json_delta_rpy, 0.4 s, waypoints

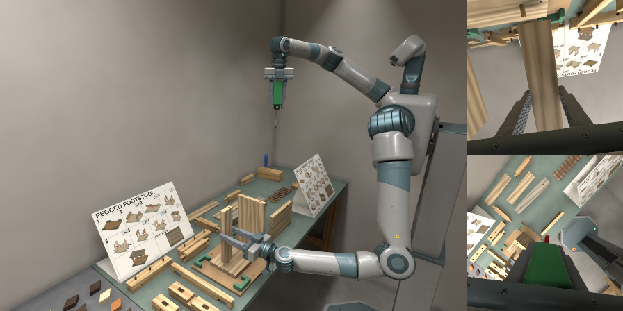R 548 152 668, 0 -1 -100, -82 -57 1, 42. L 539 529 190, 100 0 0, 0 100 0, 55. Base. Camera -40 1270 823, 57 -76 -31, -80 -60 1

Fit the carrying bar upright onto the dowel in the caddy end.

{"right": {"position": {"x": -0.6, "y": -0.3, "z": 1.2}, "grip": 0.25}, "left": {"position": {"x": 0.2, "y": -0.4, "z": -13.5}, "rotation": {"roll": 0.0, "pitch": -0.2, "yaw": 0.1}, "grip": 0.35}}
